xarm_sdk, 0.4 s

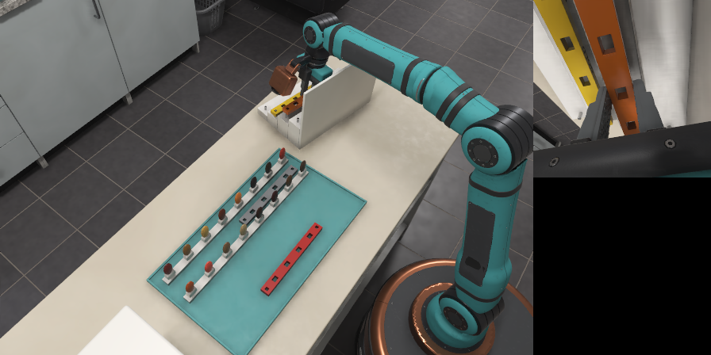R 791 -52 111, 1 13 -99, -100 6 0, 26. Base. Camera 150 753 1096, 42 -41 -81, -70 -72 0
arm.set_servo_cartesian([791.5, -51.9, 111.4, 180.0, 7.7, -93.6])
arm.set_gripper_position(197)
base.move(0.0, 0.0, 0.0)

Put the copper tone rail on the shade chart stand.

arm.set_servo_cartesian([790.2, -51.3, 110.4, 179.9, 7.6, -93.7])
arm.set_gripper_position(121)
base.move(0.0, 0.2, 0.0)
